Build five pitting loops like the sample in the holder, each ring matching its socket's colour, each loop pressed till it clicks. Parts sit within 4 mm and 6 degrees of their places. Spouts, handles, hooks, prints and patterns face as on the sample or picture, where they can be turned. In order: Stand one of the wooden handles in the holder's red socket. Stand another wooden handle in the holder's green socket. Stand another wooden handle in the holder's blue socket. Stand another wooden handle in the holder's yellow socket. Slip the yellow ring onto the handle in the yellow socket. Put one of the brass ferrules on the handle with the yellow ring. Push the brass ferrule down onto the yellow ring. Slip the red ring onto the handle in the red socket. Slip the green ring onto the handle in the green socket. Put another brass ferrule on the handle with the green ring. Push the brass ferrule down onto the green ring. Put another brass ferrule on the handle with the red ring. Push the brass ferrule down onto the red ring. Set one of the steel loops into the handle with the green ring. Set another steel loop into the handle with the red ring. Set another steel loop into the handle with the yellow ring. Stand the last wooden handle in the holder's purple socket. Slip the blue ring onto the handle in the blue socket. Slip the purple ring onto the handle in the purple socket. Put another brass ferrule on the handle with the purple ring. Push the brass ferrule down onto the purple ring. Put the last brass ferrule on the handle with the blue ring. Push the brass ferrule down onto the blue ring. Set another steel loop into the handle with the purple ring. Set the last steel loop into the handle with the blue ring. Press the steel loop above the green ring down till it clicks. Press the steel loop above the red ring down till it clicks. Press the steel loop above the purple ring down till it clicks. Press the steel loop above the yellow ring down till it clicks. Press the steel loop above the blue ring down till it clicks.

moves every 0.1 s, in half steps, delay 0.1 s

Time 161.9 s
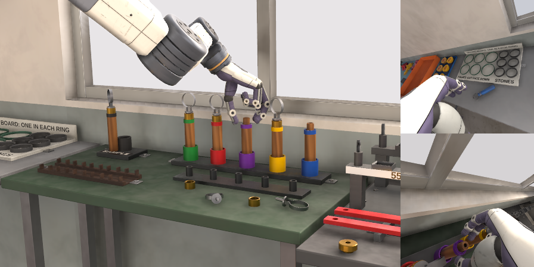C513 R523571615502600500599498513035t515522625i524572625m506572626r490540565l478541557e485524529 L344518616500600500523500403096t515512623i521394624m504394625r487393622l472396602e300514541

R449466453500520500500
R431492439500522502500
R423516433499524502500l501498502
R423532433499526502500
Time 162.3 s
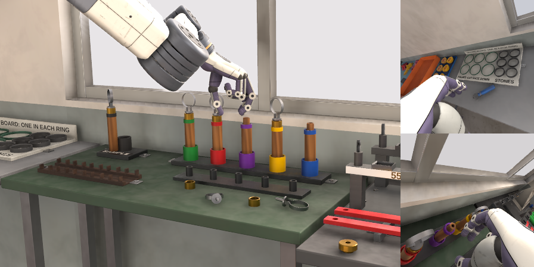C513 R512565606502600500600498500033t515522625i524571625m506571626r490540566l478541558e486525523 L344518615500600500523500403096t515512623i521394624m504394625r487393622l472396602e300514541

R426544434499526502500l501499501
R431554437500526502500e468540463
R436564442500526500500
R446576450498526500500
